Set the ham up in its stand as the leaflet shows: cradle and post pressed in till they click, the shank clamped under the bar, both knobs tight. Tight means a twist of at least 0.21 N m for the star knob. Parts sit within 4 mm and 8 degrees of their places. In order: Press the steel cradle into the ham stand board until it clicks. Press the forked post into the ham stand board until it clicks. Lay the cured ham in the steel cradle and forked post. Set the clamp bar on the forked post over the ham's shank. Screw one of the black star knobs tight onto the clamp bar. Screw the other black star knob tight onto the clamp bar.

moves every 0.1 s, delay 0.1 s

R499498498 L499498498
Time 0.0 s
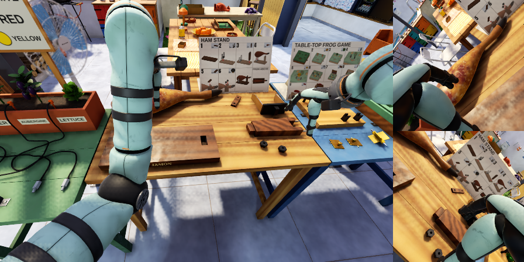C546 R567574331500600500486500599081t513490603i518589604m503590605e625551261 L471567346500600500515500401081t513510603i518411604m503411605e462582283 E491537

R499501499e500495499 L499501499
R499507500e501488495 L499508499e493509505
R499514500e500487493 L499515500e495518506
R499520500499500500500e499490493 L498524501499500500500e502524505
R499525500e497493494 L498536504497500499500e500531504
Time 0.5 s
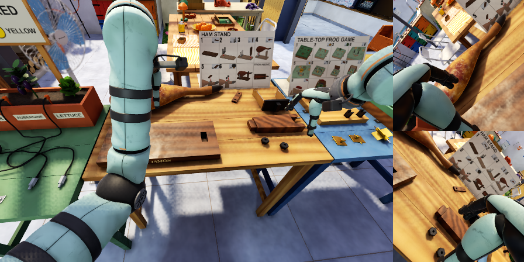C548 R567575329500600499486501599081t513490603i518589604m503590605e626541257 L471567344500600499515499401081t513510603i518411604m503411605e461582282 E491537

R499524499e499511498 L498540506496500499500e497533505
R499521499e502532504 L498540506496500499500e496533505
R500519499e503539507 L499538506497500499500e497531505
R500516498e502536507 L499533505497500500500e498529506
R500517497e501535506 L498536504497500500500e497530506
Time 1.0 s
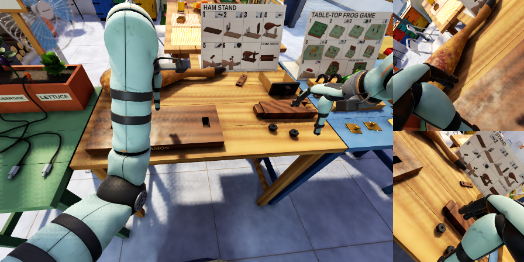C551 R568573321500600499486501599081t513490603i518589604m503590605e627536248 L472575340501600492515492401081t513510603i518411604m503411605e462585275 E491537

R499518498e501533507 L497538505497500499500e497532505
R499518498e500531507 L498538505496500499500e497531506
R499516498e500531506 L498537505496500500500e498531506
R500516498e500530506 L498538504497500500500e498532506
R500514498e500529506 L499536504497500499500e499532506
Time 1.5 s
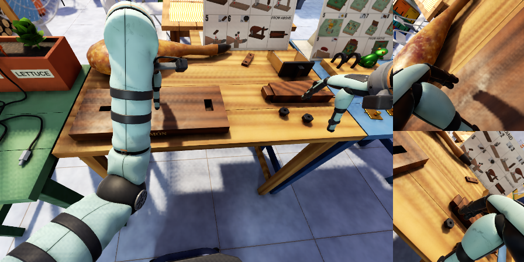C555 R570568311500600499486501599081t513490603i518589604m503590605e629540242 L473581334502599485514485402081t513510603i518411604m503411605e463586269 E491537

R500508497e500527507 L499527502497500499500e505526507
R499501497501500500500e500514503 L499513500e505514505
R499498498
hold
Lm501500502
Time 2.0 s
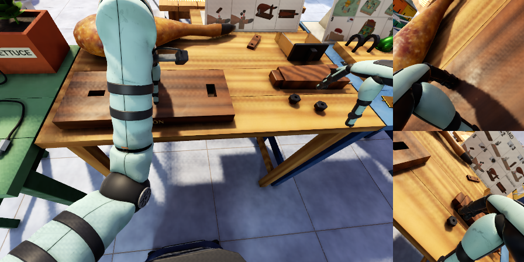C558 R571561305500600500486500599081t513490603i518589604m503590605e630541239 L474580330502599485514484402081t513510603i518411604m503410604e466587267 E491537

R499500500
hold
Lm501500502 E497488
E490462
Lm501500503 E483433
L499507500 E479416
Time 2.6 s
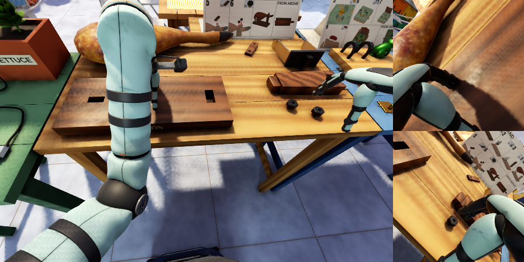C555 R570563306500600500485500599081t513490603i518589604m503590605e630542240 L472581329502599485515485402081t513510603i518411604m503410604e465589266 E490534

E480421
E486446
hold
hold
Lm501499501
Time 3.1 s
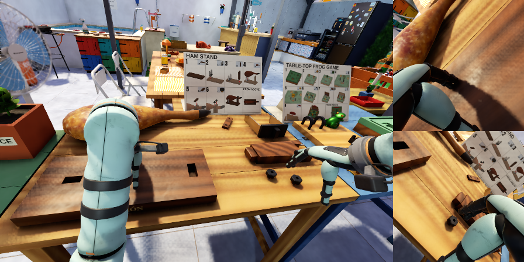C534 R563571308500600500477500597081t513490603i518589604m503590605e628550247 L465589324503599486523485404081t513510603i518411604m503411606e462597260 E485514

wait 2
Lm500498500
hold
L500506501497500498500
L501502503499500498500
L504495506502500497500
L507486510506501496500m502496500
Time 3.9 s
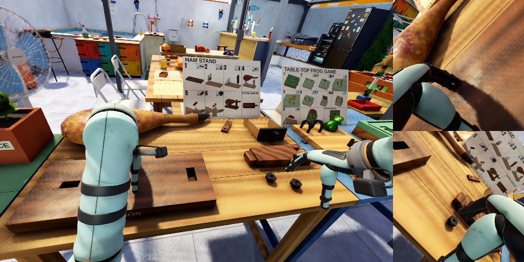C534 R563571308500600500477500597081t513490603i518589604m503590605e629550247 L465589324504599487524486404081t513510603i518411604m503411606e461597260 E485513

L510475512510501495500m501500500
L513467513514502495500m500501499
L516462516518503495500
L518458518520504494500
L521453518522506494500e472481513
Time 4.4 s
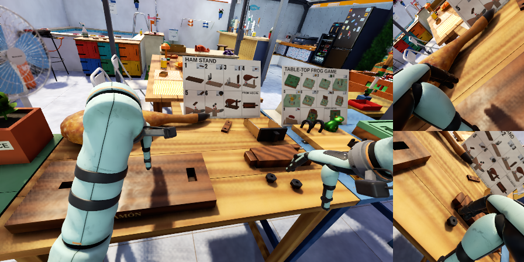C534 R563571308500600500477500597081t513490603i518589604m503590605e629550247 L473573334512599512520509402081t513510603i518411604m504410605e454591265 E485513

L524449516525509494500e467478513
L526446513527511494500e465475512
L527444509527513495500e464472510
L528445505528515496500e463468508
L528448500528517496500e463466505
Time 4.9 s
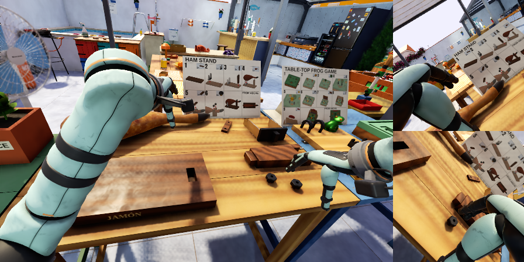C534 R563571308500600500477500597081t513490603i518589604m503590605e629550247 L488543343527582551504552415081t513510603i518411604m504410605e439577272 E485513

L527452496526518496500e464465501
L524456492525519496500e465462498
L520462487523521497500e464462494
L514470483520523499500e465462490
L507477481517523501500e466462486
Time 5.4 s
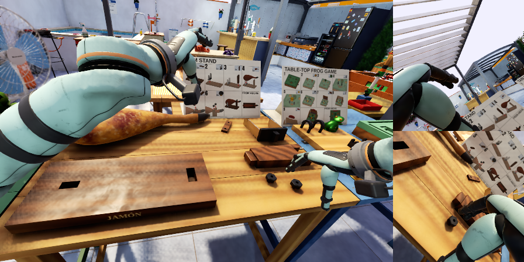C534 R563571308500600500477500597081t513490603i518589604m503590605e629550247 L503519340552551569484585449081t513510603i518411604m504410605e420556272 E485513

L500482479514523501500e468463483
L492487477510523502500e470466480
L484491476507522503500e471469477
L478493475505520503500e473470474
L474495475503519502500e476473474
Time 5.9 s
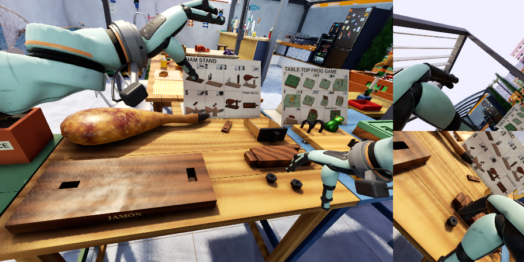C534 R564571308500600500477500597081t513490603i518589604m503590605e629550247 L501511328576540552466592479081t513510603i518411604m504410605e403537263 E485513

L471497475500518502500
L469496476499516502500
L469497476498514502500e486483478
L470497478497512501500e488486480
L473496480497510500500e490489482
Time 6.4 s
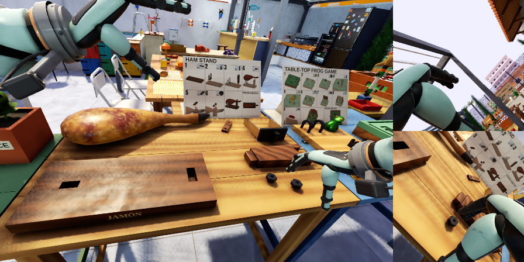C534 R564571308500600500477500597081t513490603i518589604m503590605e629550247 L485509314586542529459591490081t513510603i518411604m504410605e391525249 E485513

L477496483498508500500e492492485
L481497486498506500500e495496491
L487498490498505500500e496498493
L493499494e499499498
L497498497500501500500
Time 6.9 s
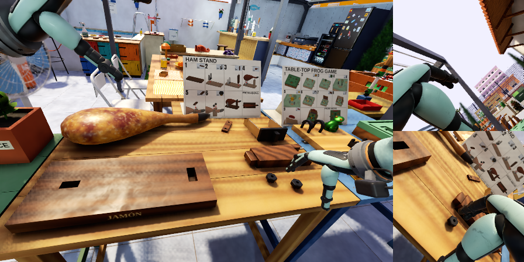C534 R564571308500600500477500597081t513490603i518589604m503590605e629551247 L475508307589542517458591492081t513510603i518411604m504410605e387521241 E485513

hold
L500499499
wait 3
L499498498
L499497497
hold
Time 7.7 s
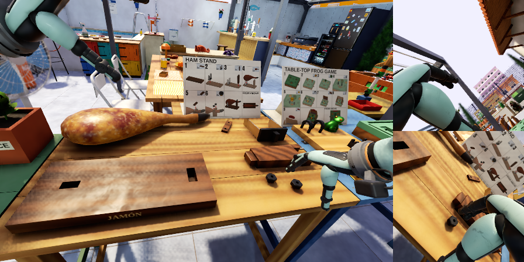C534 R564571308500600500477500597081t513490603i518589604m503590605e629550247 L475508307589542516458591492081t513510603i518411604m504410605e386521241 E485513

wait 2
R500498499
R502498502
R504498506501501499500e499501504
R507498512502502499500e498505507
R510498518502502499500e497507510
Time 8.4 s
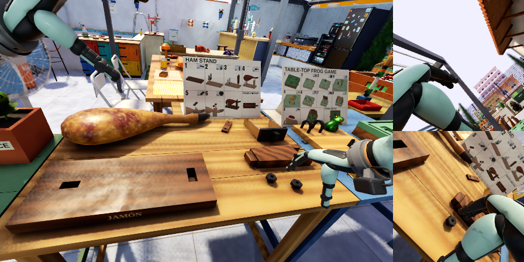C534 R565571310500600500477500597081t513490603i518589604m503590605e629551247 L475508307589542516458591492081t513510603i518411604m504410605e386521240 E485513

R511498522502502498500e496510513 Le501501502
R512499526502502497500e494511516 Le501501502
R513501529502502496500e492512519
R512501532502501494500e490510522
R509502534502500493500e487510526
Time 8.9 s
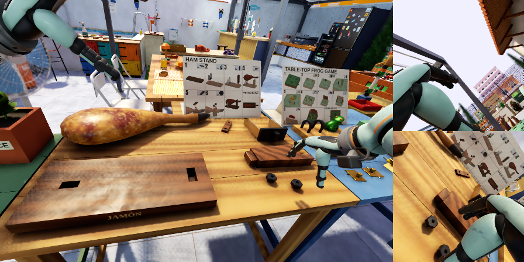C534 R571571323505600503481498598081t513490603i518589604m503590605e626557255 L475508307589542516458591492081t513510603i518411604m504410605e386521240 E485513

R506501536501500491500e483509531
R503499536501499489500e480505533
R500497535501499487500e478500532
R498494533502498486500e476496532
R496488531502498484500e475491530
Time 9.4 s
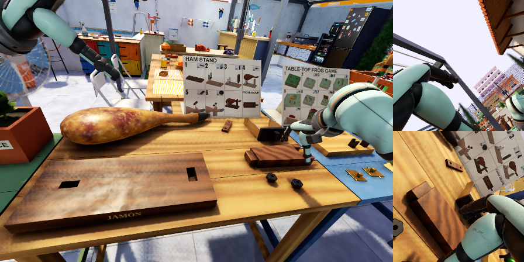C534 R575572343523597502480502598081t513490603i518589604m503590605e617558270 L475508307589543516458591492081t513510603i518411604m504410605e386521240 E485513

R495484529502498483500e473487529
R495478526502499482500e474483525
R496475521503499482500e476482521
R498473517503500483500e478482517
R499472513503500485500e480482513
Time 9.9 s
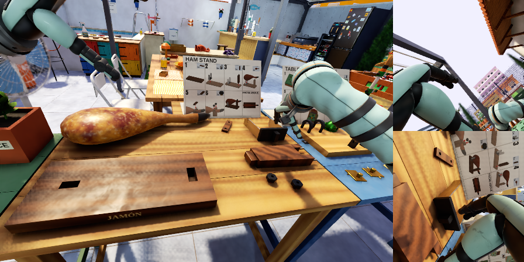C534 R575563359552585505479507598081t513490603i518589604m503590605e604549284 L475507306589542516458591492081t513510603i518411604m504410605e386521240 E485513

R500474509503501487500e484485509
R501478505503501490500e487487507
R501484503502500493500e491492505
R500489501501500496500
hold
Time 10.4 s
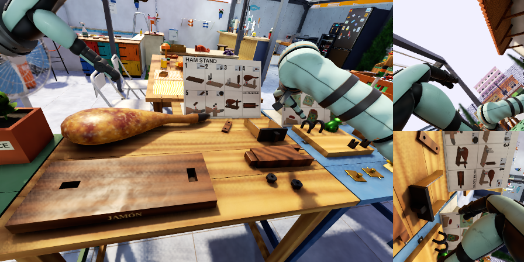C534 R576551365570572507482508598081t513490603i518589604m503590605e597541288 L475508307589542516458591492081t513510603i518411604m504410605e386521240 E485513

hold
R500498498501500500500
hold
R500500500t500503501i500497501m500497500 L499500500t500497501i500503501m500504500
R502505505t500509501i500491501m500491500 L498505505t500494502i500504502m500503501
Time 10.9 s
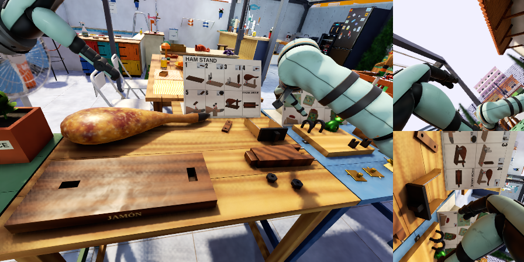C534 R576550365571571507483508598081t513490603i518589604m503590605e597541288 L475507306589542516458591492081t513510603i518411604m504410605e386521240 E485513

R505511511t500512501i500489501m500488500 L497511512t500477504i500514503m500509501
R508519520t500512500i500488500m500488500 L494520522t500497501i500502501m500502500
R512527528t500506501i500498500m500499500 L493527529t500504499i500497499
R514532532t501522499i500486500m500493500 L491532534
R515534533t500502500i500500499m500499500 L491534536
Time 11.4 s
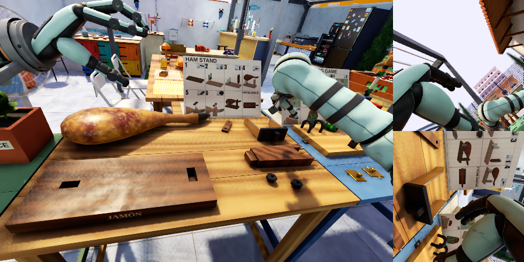C534 R580559374570571506483508598060t513503605i518576606m503577605e594545291 L473516316589542516458591492071t513501606i518419607m504416605e389526246 E485513

R515532532t501517498i500489500m500493500 L491532534m500499500
R514528528t499492500i500504500m500499500 L492528530
R510520520i500503500 L494521521
R505512512t499489500 L496513512
R502504504 L498504505
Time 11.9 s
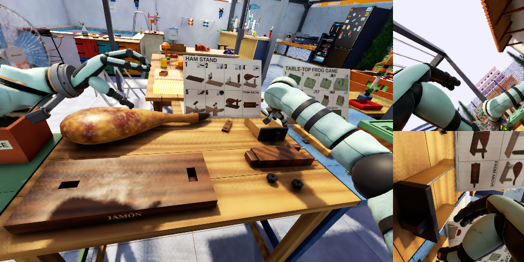C534 R587576390570571506483508598049t513510605i518571606m504573605e585552296 L469533334589542516458591492079t513507604i518417606m504414605e397536258 E485513

L499500500501500500500
hold
hold
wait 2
R499497497 L500498498
R499496496
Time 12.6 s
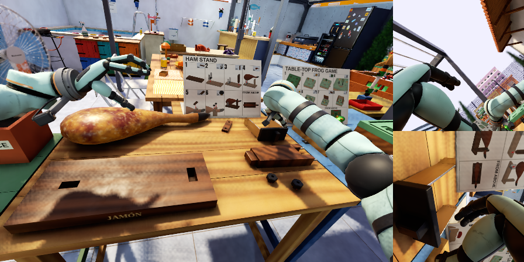C534 R588577392571571507483508598056t512505605i518574605m504573605e584553296 L468535336589542516458591493079t513507604i518417606m504414605e398537259 E485513

hold
hold
hold
R499507498
R499516498
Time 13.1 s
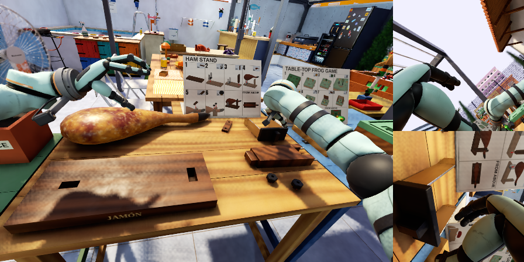C534 R588577392570571507483507598056t512505605i518574605m504573605e585552296 L468535336589542516458591493079t513507604i518417606m504414605e398537259 E485513

R500523498
R500525498
R500522497
R500517497e496506501
R500513498
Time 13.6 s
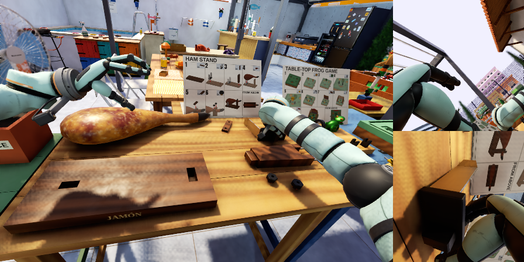C534 R588591392571570507483508598056t512505605i518574605m504573605e586558296 L468535336589542516458591493079t513507604i518417606m504414605e398537259 E485513

R499509498
R499504498
hold
hold
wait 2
Rt501502500i500498500m500497500
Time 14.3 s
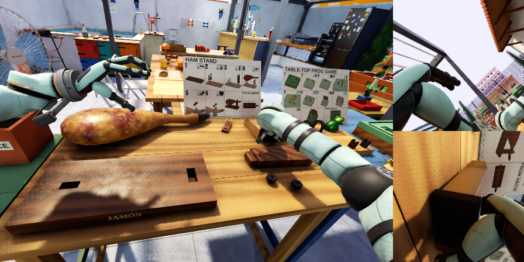C534 R588595392570571507483507598056t512505605i518574605m504573605e585560296 L468535336589542516458591493079t513507604i518417606m504414605e398538260 E485513

Rt501504500i500495500m500495500
Rm500495500
Rt500504500i500495500m500495500
Rt500504500i500495500m500495500
Rt500504500i500495500m500495500
Rt500504500i500495500m500495500
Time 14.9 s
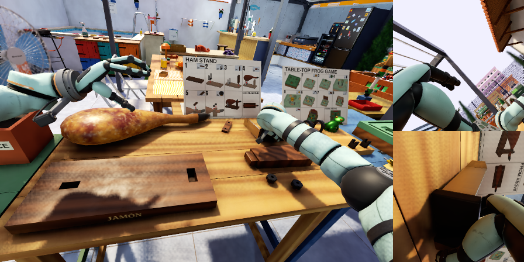C534 R588595392570571507483508598045t513510605i518567605m504566605e585560296 L468535336589542516458591493079t513507604i518417606m504414605e398538260 E485513

Rt500504500i500495500m500495500
Rt500504500i500495500m500495500
Rt500504500i500495500m500499500
Rt500508499i500494499m500497499
Rt502527493i499484495m500491497
Rt504541482i499473489m500485494
Rt505544479i499471488m500483494
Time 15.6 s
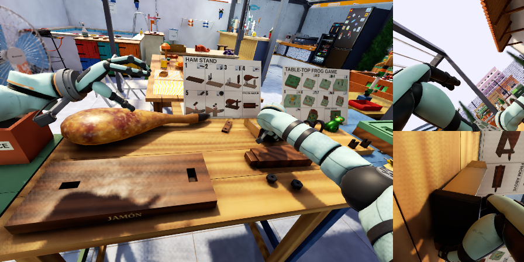C534 R588595392570571507483508598032t513516604i517560605m503561605e585560296 L468535336589542516458591493079t513507604i518417606m504414605e398538260 E485513

Rt506545478i500469487m501482493
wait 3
R500493498 L502499501
R499487498 L503500503
R498477497 L504501503
R495470494501498501500 L503501502
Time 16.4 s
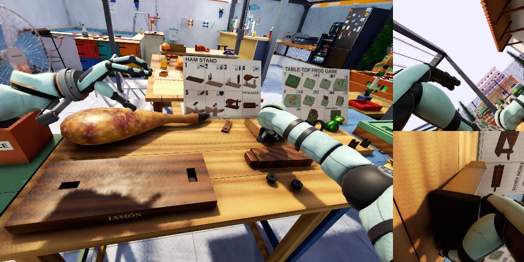C534 R588593392570571507483508598031t513517605i517560605m504561605e585559296 L469536337589542516458591493079t513507604i518417606m504414605e399538260 E485513

R487469488502493503500 L502499500500500500500
R477473482503487504500
R470478476504483505500
R464481472505480506500
R462482471505478507500e524493484
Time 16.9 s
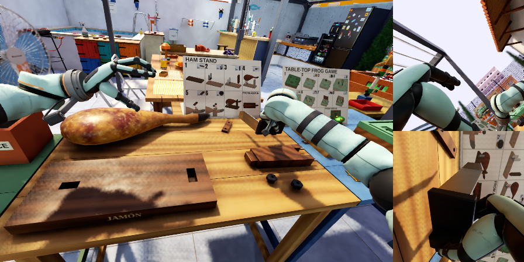C534 R578580386564574522465502594031t514516605i516560605m505560605e595554290 L470536338589543516458590493079t513507604i518417606m504414605e401538262 E485513

R462483471504478507500e520492485
R462483471504478507500e516494486
R462482472505478508500e514495487
R462483471505477508500
R462484472504477507500
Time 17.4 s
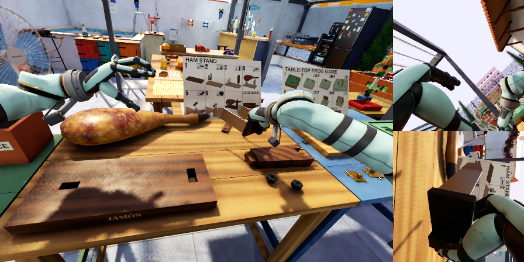C534 R557572372539577551431488571031t514516605i516560605m505560605e607550281 L470536338589542516458591493079t513507604i518417606m504414605e401538262 E485513

R463483473504478507500t503544477
R463483472505478508500
R463482472505477508500
R463482473504477508500
R463483474504478508500
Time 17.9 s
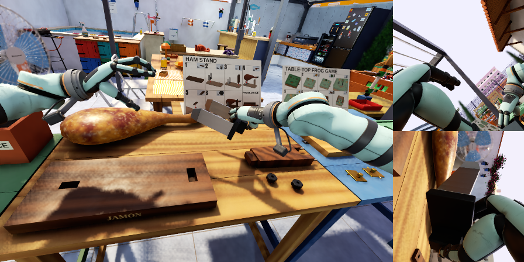C534 R535564358504574567410473534031t512516604i516559605m505560605e612548276 L470536338589543516458591493079t513507604i518417606m504414605e401538262 E485513

R462484474505478508500
R463484474505478508500
R466484476504479507500
R474487481504484506500
R482490487503489504500t508545478i500471487m499482493
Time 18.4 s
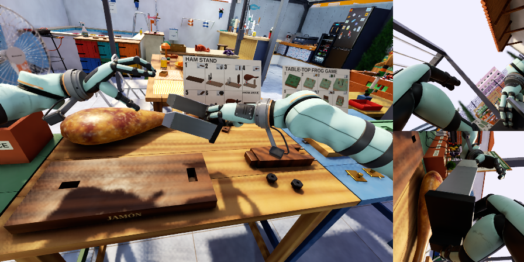C534 R514556345467567567408461494031t510516604i516559605m505560605e610551279 L470536338589543516458591493079t513507604i518417606m504414605e401538262 E485513

R490494493501494502500
hold
hold
R500497498500500501500t509545478i497472488
hold
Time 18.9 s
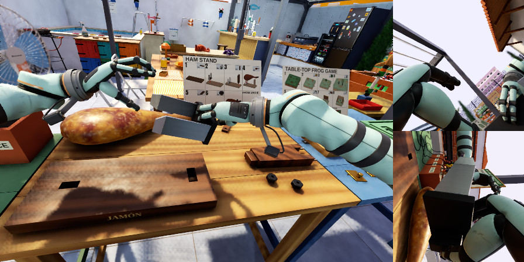C534 R509554342458564564411458484031t510516604i520558605m504561605e608553281 L470536338589543516458591493079t513507604i518417606m504414605e401538262 E485513

hold
L507508498500499496500t500499500i500498499
L516518498501498493500t500490502i500502500m500503500e504518506
Rt508546477i500471487 L525525500501497491500t500498500i500498499m500502500
L533527502501497491500t500493501i500499500m500503500
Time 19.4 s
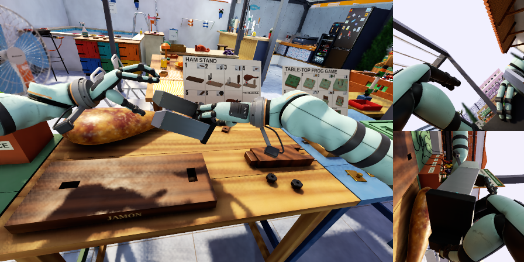C534 R509555342458564564411458484031t512515604i517559605m503560605e608554281 L474540339591538517463593493076t513505605i518419607m504415605e401542263 E485513

L539523505501498494500t501482501i500506501m500506500
L542516506t500502500i500497499m500501500
L538511505t500508498i500496498m500498500
L531507504t500512498
L523505503
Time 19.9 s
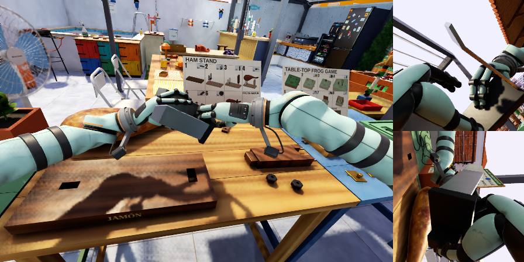C534 R509555342458564564411458484031t516515604i516559605m503559605e608554281 L494552342593529520472596493068t513499606i517419606m504418605e413554269 E485513

Rt503546477m500485494 L518504502
L514503501t500501500
L510501501
L505499499
hold
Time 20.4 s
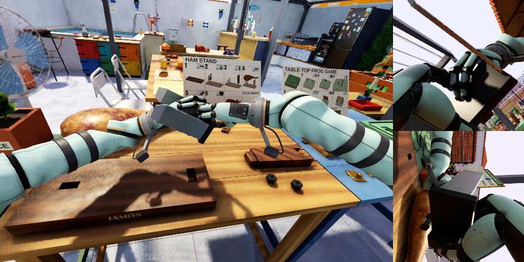C534 R509555342458564564411458484031t515515604i516559605m502559605e608554281 L504555344593529520472596493076t513505605i518416605m504416605e422557273 E485513

Rt502546477
hold
hold
hold
hold
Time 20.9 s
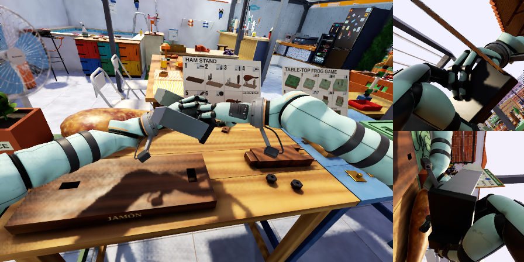C534 R509555342458564564411458484031t513515604i516559605m502559605e608554281 L505555344593529520472596493076t513505605i518416605m504416605e422557273 E485513

hold
L499497497
Rt503545478
hold
hold
Lt500495500i500506500m500505500
